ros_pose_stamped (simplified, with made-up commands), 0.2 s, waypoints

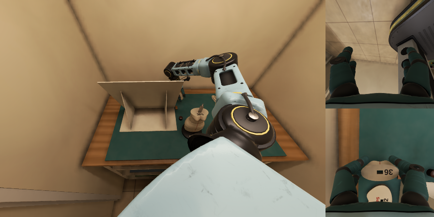R 420 -575 927, -26 -30 -92, -76 65 0, 40, tips 19 -30 131, 19 27 130, -19 53 131, -19 -52 131. L -78 289 505, -42 -12 -90, 62 -76 -19, 112, tips 19 66 131, 19 -66 131, -19 -66 131, -19 66 131. Base. Head -46 50. Camera 106 -56 1478, 44 -46 -77, -72 -70 0
right_pose: {position: {x: 0.4196, y: -0.5745, z: 0.9272}, orientation: {x: 0.409, y: -0.889, z: 0.086, w: 0.187}}
right_gripper: {position: 0.0404}
right_thumb: {thumb_x: 0.0185, thumb_y: -0.0298, thumb_z: 0.1307}
right_index: {index_x: 0.0186, index_y: 0.0268, index_z: 0.1300}
right_middle: {middle_x: -0.0186, middle_y: 0.0529, middle_z: 0.1314}
right_ring: {ring_x: -0.0186, ring_y: -0.0522, ring_z: 0.1314}
left_pose: {position: {x: -0.0784, y: 0.2885, z: 0.5052}, orientation: {x: -0.911, y: -0.347, z: 0.223, w: 0.018}}
left_gripper: {position: 0.1117}
left_thumb: {thumb_x: 0.0186, thumb_y: 0.0661, thumb_z: 0.1311}
left_index: {index_x: 0.0186, index_y: -0.0661, index_z: 0.1310}
left_middle: {middle_x: -0.0186, middle_y: -0.0661, middle_z: 0.1310}
left_ring: {ring_x: -0.0186, ring_y: 0.0661, ring_z: 0.1310}
base: {forward: 0.0000, left: 0.0000, turn_left: 0.000}
head: {pan: -0.797, tilt: 0.880}

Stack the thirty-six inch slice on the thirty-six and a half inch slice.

right_pose: {position: {x: 0.4198, y: -0.5747, z: 0.9452}, orientation: {x: 0.409, y: -0.889, z: 0.085, w: 0.188}}
right_gripper: {position: 0.0402}
right_thumb: {thumb_x: 0.0185, thumb_y: -0.0298, thumb_z: 0.1308}
right_index: {index_x: 0.0186, index_y: 0.0264, index_z: 0.1299}
right_middle: {middle_x: -0.0186, middle_y: 0.0434, middle_z: 0.1325}
right_ring: {ring_x: -0.0186, ring_y: -0.0433, ring_z: 0.1323}
left_pose: {position: {x: -0.0784, y: 0.2885, z: 0.5053}, orientation: {x: -0.911, y: -0.347, z: 0.223, w: 0.017}}
